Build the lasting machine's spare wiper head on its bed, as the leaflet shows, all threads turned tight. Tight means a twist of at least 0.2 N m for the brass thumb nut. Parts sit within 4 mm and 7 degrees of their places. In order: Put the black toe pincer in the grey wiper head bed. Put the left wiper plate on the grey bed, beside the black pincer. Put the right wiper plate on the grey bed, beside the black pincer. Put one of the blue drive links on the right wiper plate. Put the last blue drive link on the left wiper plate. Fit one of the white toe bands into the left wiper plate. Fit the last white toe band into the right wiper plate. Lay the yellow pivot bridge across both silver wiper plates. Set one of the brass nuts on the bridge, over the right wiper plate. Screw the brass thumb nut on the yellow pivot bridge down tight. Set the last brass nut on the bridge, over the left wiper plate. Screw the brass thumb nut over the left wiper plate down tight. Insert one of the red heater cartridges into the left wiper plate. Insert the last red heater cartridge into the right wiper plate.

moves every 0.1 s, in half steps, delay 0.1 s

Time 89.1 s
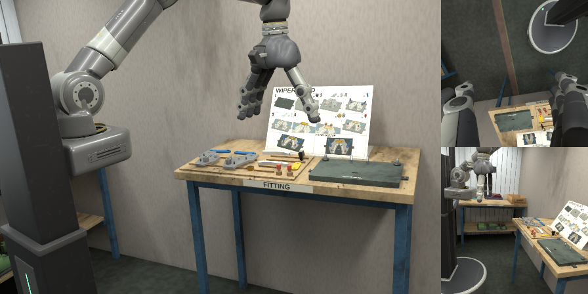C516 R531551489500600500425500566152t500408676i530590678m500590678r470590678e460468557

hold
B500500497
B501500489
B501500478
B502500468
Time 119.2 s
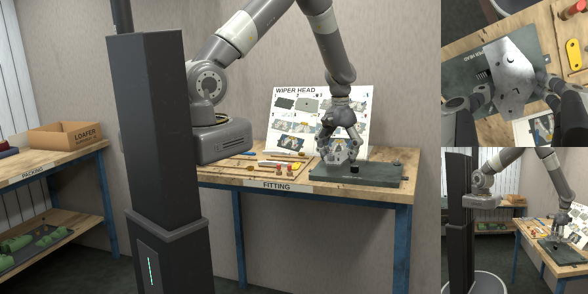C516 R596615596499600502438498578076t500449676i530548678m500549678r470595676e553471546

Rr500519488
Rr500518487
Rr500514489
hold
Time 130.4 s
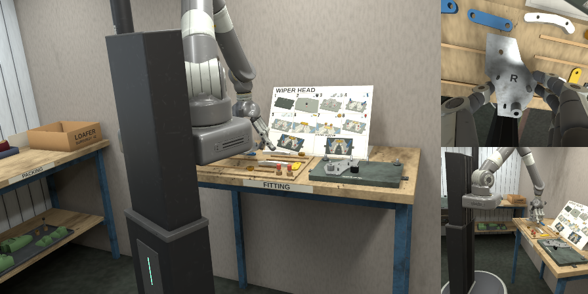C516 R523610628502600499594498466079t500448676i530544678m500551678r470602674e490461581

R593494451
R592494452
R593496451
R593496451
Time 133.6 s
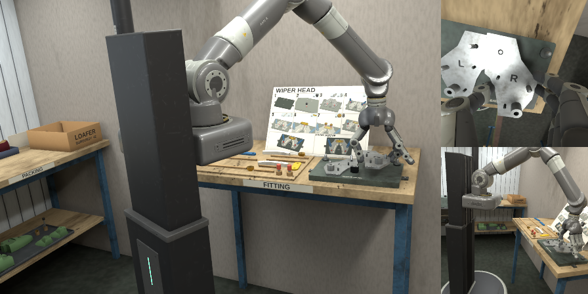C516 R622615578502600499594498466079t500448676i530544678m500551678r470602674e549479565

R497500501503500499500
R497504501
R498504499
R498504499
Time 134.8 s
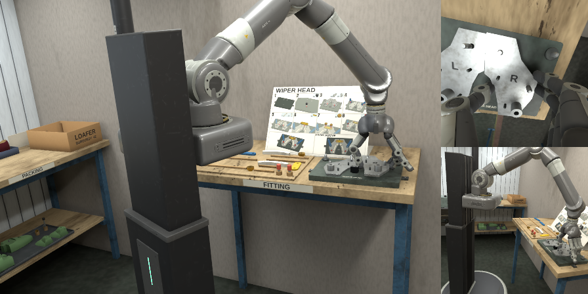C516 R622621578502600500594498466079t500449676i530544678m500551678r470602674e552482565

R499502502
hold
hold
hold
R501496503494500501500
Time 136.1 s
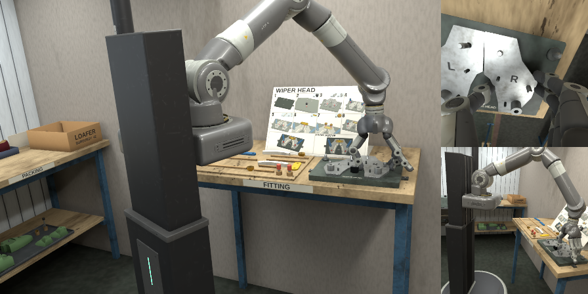C516 R622622578502600494594496467079t500449676i530544678m500551678r470602674e550484569

hold
R502498501
R499498502
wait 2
R498498503497500501500
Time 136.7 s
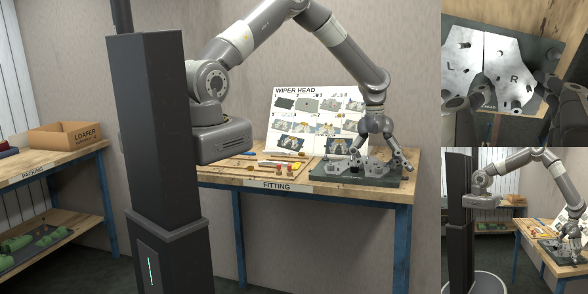C516 R622622578502600494595496468079t500449676i530544678m500551678r470602674e551484569

R495498504492500502500
R495498504487500501500
R496498502486500500500
R497498501490500501500
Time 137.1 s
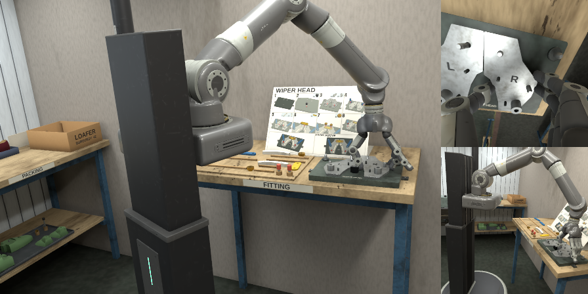C516 R622621578501599487594495468078t500449675i530545678m500551678r470602674e549486573

R500500500
R506502499i500471493m500475494r500505497
Ri500476495m500473494
R506500502
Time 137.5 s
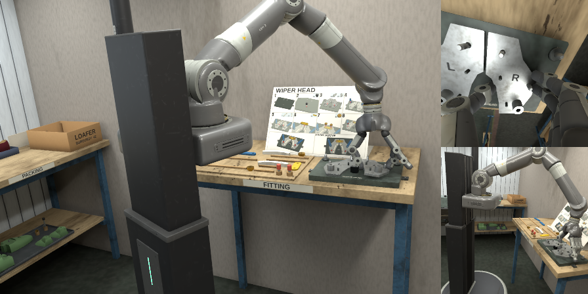C516 R621621578502599486595494468070t500451675i530542678m500545678r470604673e548487574

R503500502499502502500
hold
R503500499
hold
hold
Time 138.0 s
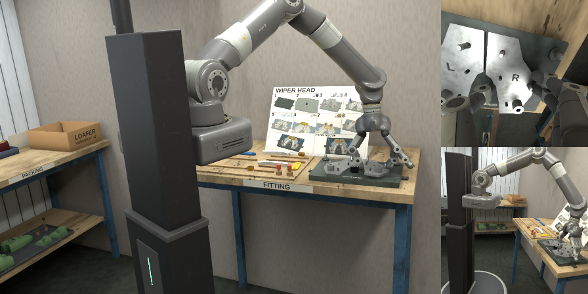C516 R621621578502599485595493468070t500452675i530542678m500545678r470606671e548487575

R503502499t500518497i500488498m500486497
Rt500501500i500499500m500501500r500501500
R503500499t500499500i500502500m500502500
R503498499t500498500i500503500m500503500
Rt500496500i500505500m500505500r500500501
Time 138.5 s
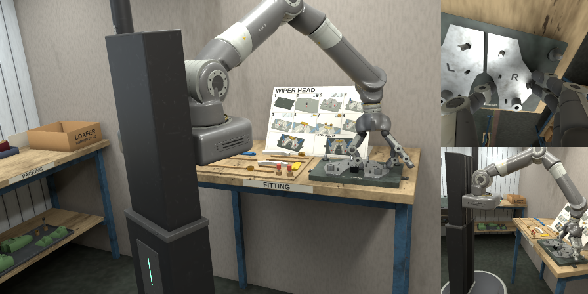C516 R622621579502599485594494468073t500450675i530543677m500547678r470606671e548487575

R499500497t500491500i500511500m500508500r500505497
R498500499500500500500t500491500i500512500m500508500r500511492
Rt500494500r500512491
R500490500
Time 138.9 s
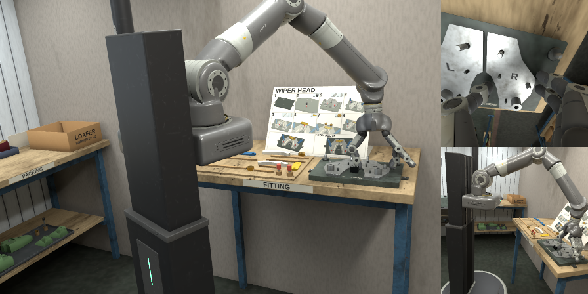C516 R622621578501599485594494468089t500442675i530555678m500555678r470614666e548487574

R500480500r500509493
R500468500
R497460501r500505496
R495450504i500500501r500505496
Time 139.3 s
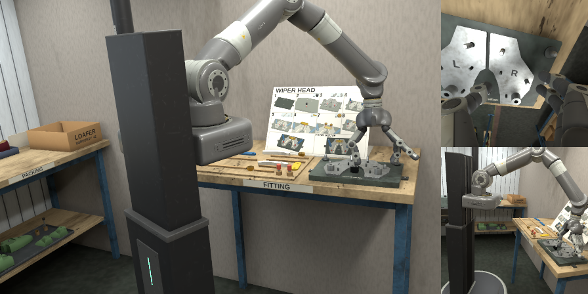C516 R621615579502599485594494468091t500442675i530556677m500556678r470621660e546483573

R490444508r500503497
R486456510
R486474510r500502498
R494488506
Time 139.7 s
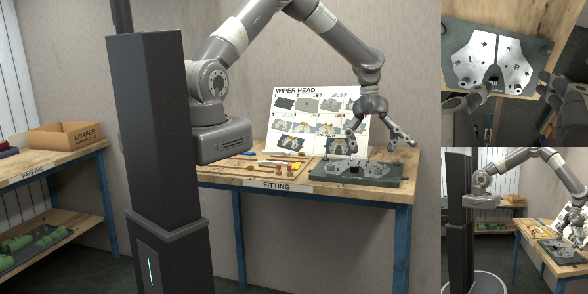C516 R619605581502599485594494468091t500442675i530556678m500556678r470622660e541477573

hold
hold
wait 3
R502500501
hold
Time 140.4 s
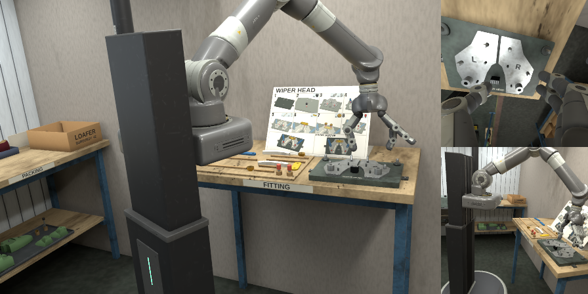C516 R619605581501599485594494468091t500442675i530556678m500556678r470623659e541477573

hold
hold
Rt500498501i500504500m500502500
Rt500490503i500522500m500511502
Rt500482504i500541495m500523502
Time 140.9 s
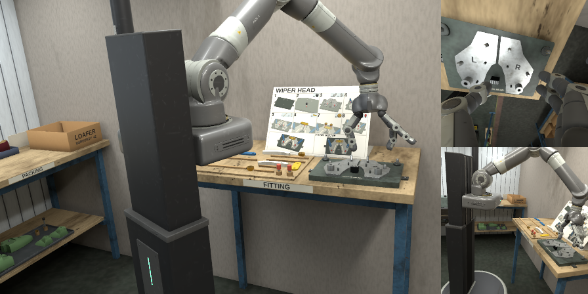C516 R619605581501599485594494468097t500439677i530562679m500559679r470623659e541477573

Rt500473501i500547489m500528500
Rt500475498i500539485m500523498
Rt500483497i500524487
Rt500491497i500514491
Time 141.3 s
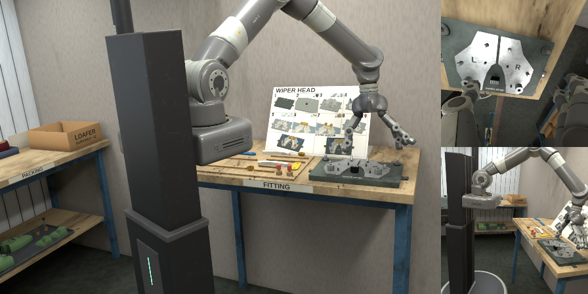C516 R619605581501599485594494468152t500411677i530613666m500589679r470623659e541477573

Ri500510492
Rt500498499i500508494
R500494500t500507500m500492500r500502498
R500482500t500512500m500488500
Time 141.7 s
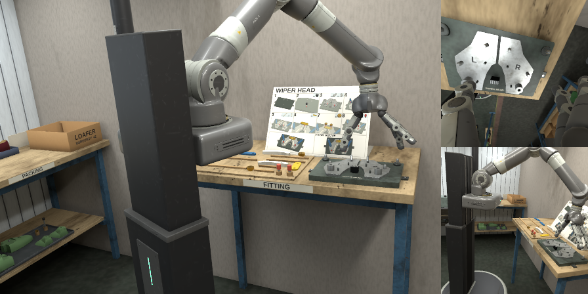C516 R619604581501599485594494468152t500409676i530625657m500588679r470623659e541477573

R490466501500496500500t500512500m500489500
R472456506500492500500t500509499m500490499
R445458515503480499500t500507499m500489499
R418472521503464499500t500507500m500489500
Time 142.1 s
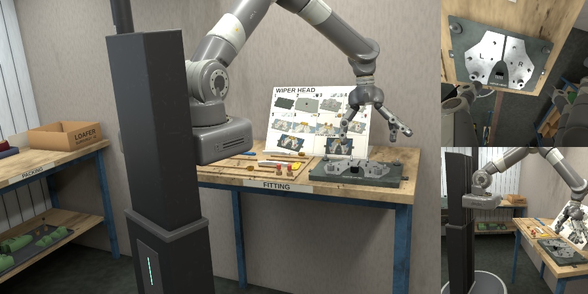C516 R613596583503599487597494475126t500423676i530625657m500572678r470622659e534469570

R402486527504454500500t500507500m500488500
R397496534503450502500t500507500m500488500
R400498541503450502500t500508500m500488500
R402500549505450503500t500508500m500488500
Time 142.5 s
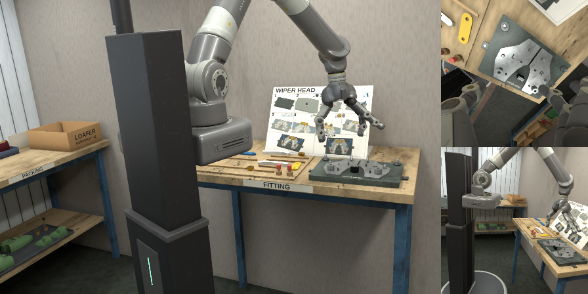C516 R591594590507599492599494513103t500431676i530625657m500558678r470622660e521457565

R406500554505448503500t500508500m500488499
R410500559504448505500t500509500m500488494
R412500563504450505500t500510500m500488488
R415500567504450505500t500510500m500487484
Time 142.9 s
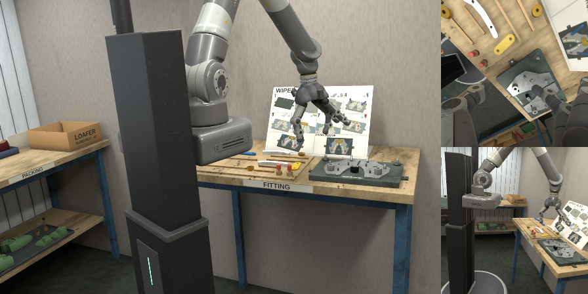C516 R570594603507600498586495550078t500440676i530625657m500541672r470622660e514452562

R418500569504450505500t500510500m500489488
R417500570504448505500t500509499m500490494
R420500570504452505500t500511492m500498498
R422500574502462504500t500512487m500496499
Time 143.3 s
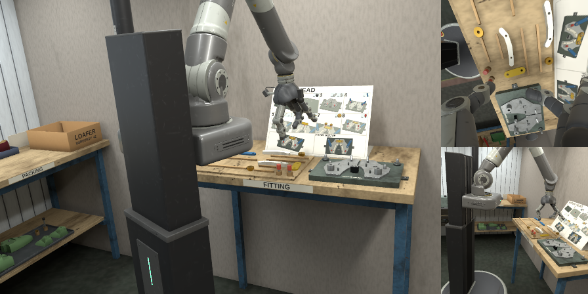C516 R552594618504600503561495579054t500452675i530625657m500529660r470622660e510452563

R423500576502474504500t500512483
R425500580501488503500t500512488
R429500581t500509493m500499500
R432500585t500506499
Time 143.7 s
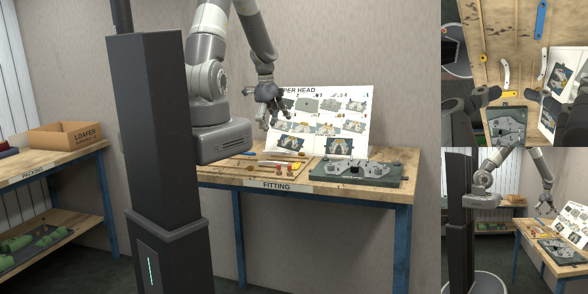C516 R535594636502600503551496586037t500467658i530625657m500527660r470622660e505455571

R437500588t500498504i500498502m500491497r500501499
R443502592t500493503i500499500m500499500r500503497
R449514591t500503499r500503497
R453532589t500504498i500501499m500504502r500505496e477550559
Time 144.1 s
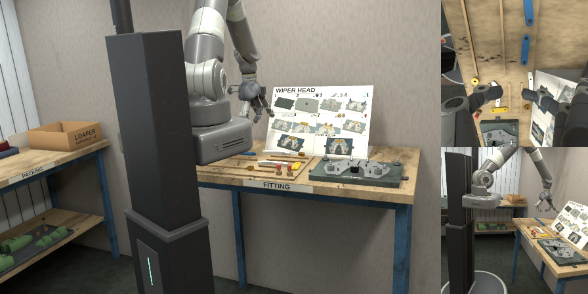C516 R522596656502600503551497586036t500466660i530621660m500525659r470621660e499462582

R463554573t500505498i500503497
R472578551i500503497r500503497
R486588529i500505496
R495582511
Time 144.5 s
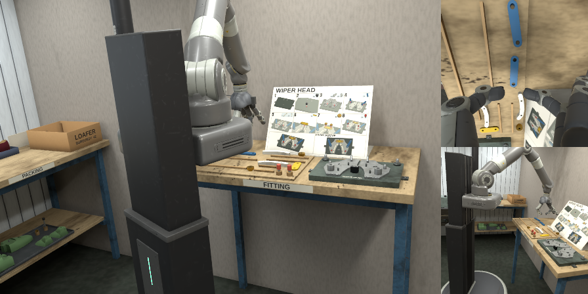C516 R515611668502600502551497586033t500470658i530620661m500527660r470625657e497476595

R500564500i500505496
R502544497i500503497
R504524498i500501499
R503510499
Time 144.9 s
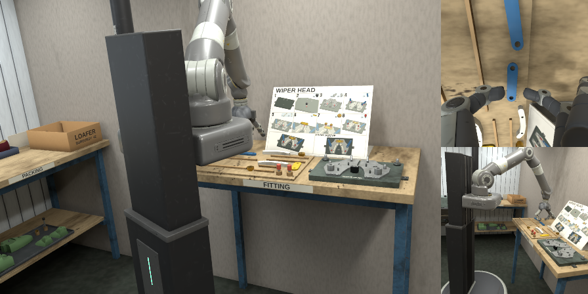C516 R515622669502600503551496586033t500470658i530624657m500527660r470625657e498482599

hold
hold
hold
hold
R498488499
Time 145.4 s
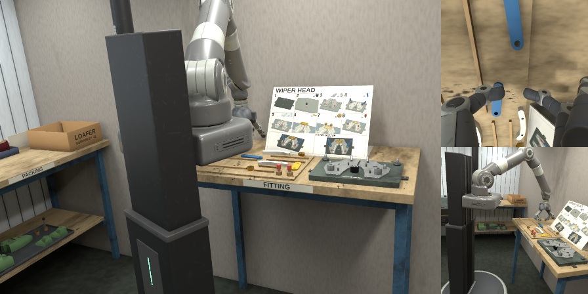C516 R515622669502600503551496586033t500470658i530625657m500527660r470625657e498482599

R494478501500498500500
R478476512500496500500
R459482524500492500500
R440490535500486500500
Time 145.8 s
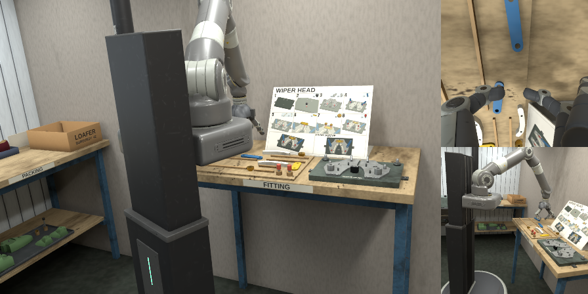C516 R512618670502600504549496587033t500470658i530625657m500527660r470625657e495481598

R426496541500482500500
R423502543500482500500
R425506542500482500500
R438518534500484500500
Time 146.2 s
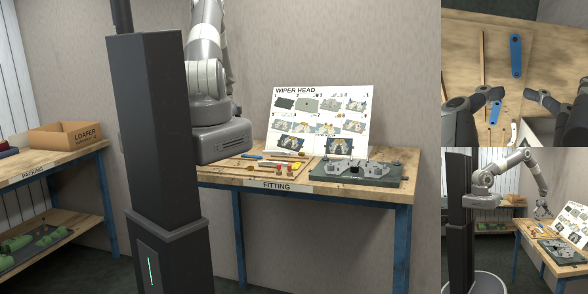C516 R496617679501600503537496593033t500470658i530625657m500527660r470625657e488486602

R455526526502490501500
R478528512502494501500
R493524503
R500512500
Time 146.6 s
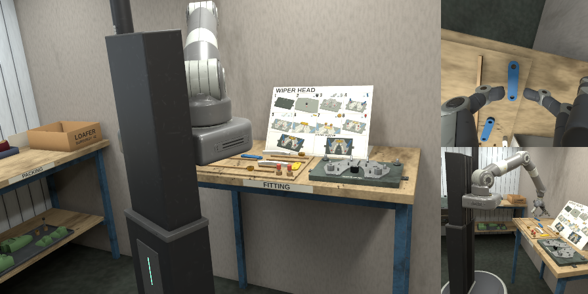C516 R488623684501600504531496595033t500470658i530625657m500527660r470625657e486491605

hold
R500500500
hold
hold
R501506498
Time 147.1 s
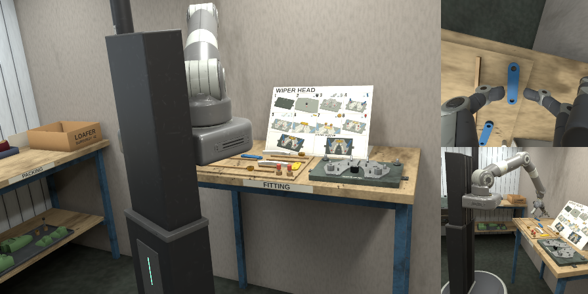C516 R488624684501600504531496595033t500470658i530625657m500527660r470625657e486492605

R502514497
R501520498
R500520500
R500516500
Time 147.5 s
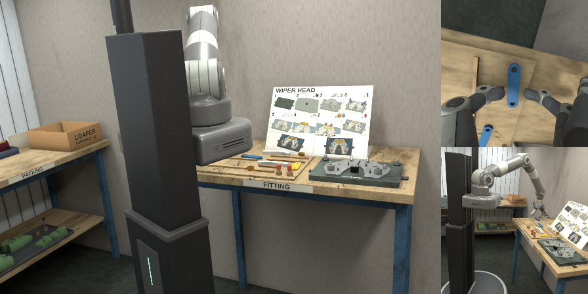C516 R488628684501600504531496595033t500470658i530625657m500527660r470625657e486494606

R501512498
hold
hold
hold
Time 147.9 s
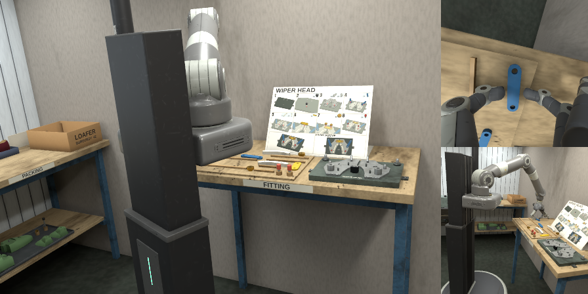C516 R488629684501600504531496595033t500470658i530625657m500527660r470625657e486495607

R500500500
Rt500504500m500495500
Rt500505500
Rt500505500m500495500
Rt500504500m500495500
Rt500503500m500495500
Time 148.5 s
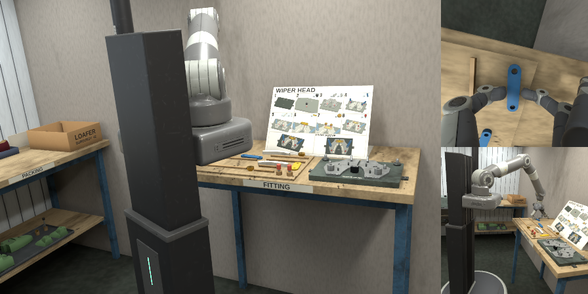C516 R488629684501600504531496595023t500475658i530625657m500522660r470625657e486495607

Rt500503500m500495500
Rt500500499m500495500
Rt500501499i500499501m500496498r500499501
R500498500t500502498i500497503m500495497r500496504
R500492500t500504499i500496503m500494497r500494505
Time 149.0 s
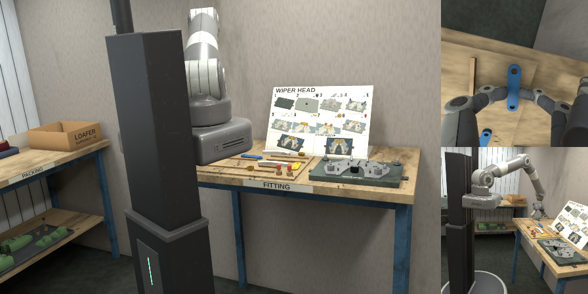C516 R488629684501600504531496595017t500476658i530624657m500517660r470625657e486495606

R501482498m500496498
R501464498500502500500t500504498i500498502m500495498
R503450495t500505498i500501499m500494498r500495504
R518442476498506499500t500506498i500501499m500493497r500494504
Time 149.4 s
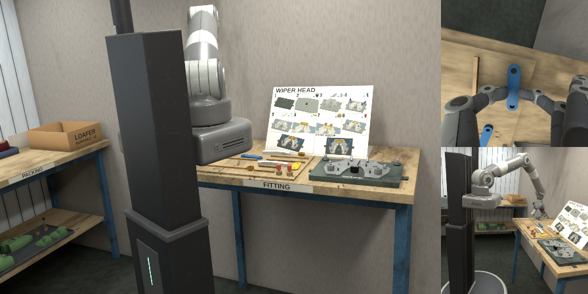C516 R488624684501600504531496595016t500477658i530617664m500516660r470619662e486490604

R538444451498512499500t500506497m500492496r500494505
R555458433500520500500t500507497i500501499m500490495r500495503
R564476418500528500500i500502499m500489495r500496503
R567490414500534500500
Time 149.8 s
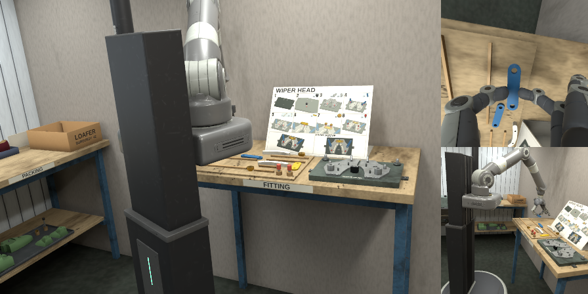C516 R497614672502600504542495590016t500477658i530614666m500517661r470611667e490476595

R568494415497540501500t500508496i500501499m500488494r500497502
R570498417497542501500t500509496m500486493r500497502
R575500420498542499500t500510495i500497502m500486492r500497502
R578500422500540500500i500495503m500485492r500497502
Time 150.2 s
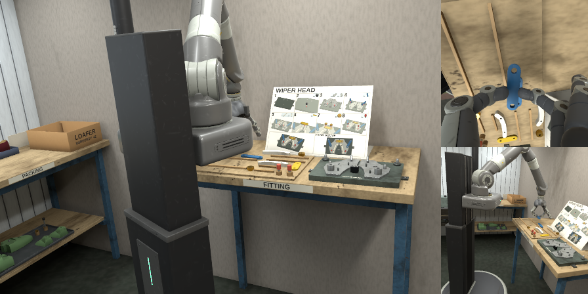C516 R513613653503600503568496573015t500477659i530615665m500516661r470608669e494468588

R582498424499540502500t500511494i500495504m500484491r500497502
R584498428497542501500i500494504r500497501
R586500432498542499500m500483490r500498501
R585500433500540500500t500512494i500499501m500482490r500497501
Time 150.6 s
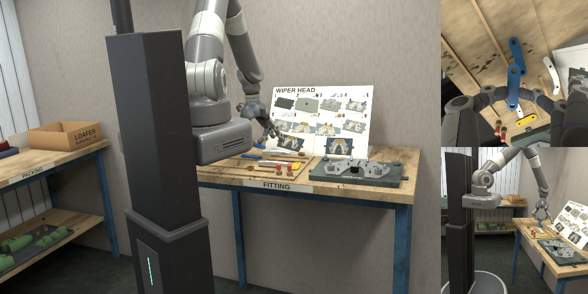C516 R531613637503600502588496548015t500477659i530608670m500516661r470604672e502464583

R589498436500540500500t500513493i500498501m500481489r500495502
R590498437498542499500
R590498437498542499500i500500499m500480488r500496502
R589500438500540500500t500514492i500505497r500497502
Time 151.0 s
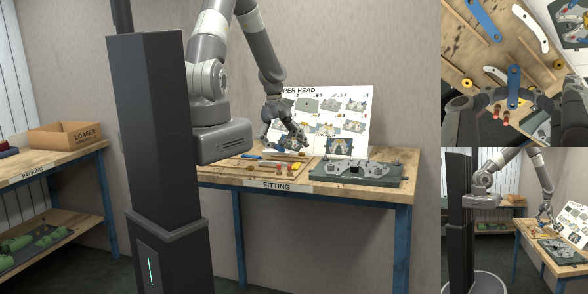C516 R551613623504600501598496518015t500477659i530602674m500516661r470599674e511463579

R589500438500540500500
R592500438498542499500r500497502
R591498439500542500500
R592498442500540500500
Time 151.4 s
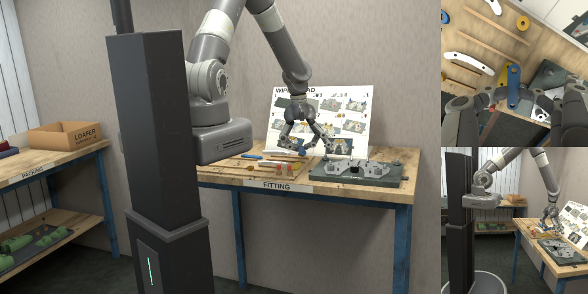C516 R571613609503600499599496486015t500478659i530608670m500516661r470596676e520465576

R595498444500540500500
R597500448500542500500
R599500449501542498500
R598500454499540497500e543534504
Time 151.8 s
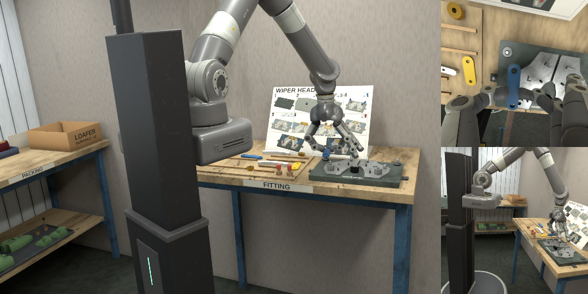C516 R592613597502600499589497455015t500478659i530608670m500516661r470595676e531470575

R601498458498540499500e544540505
R603498466500538500500e549546501
R605500465501536498500
R603500469501528498500
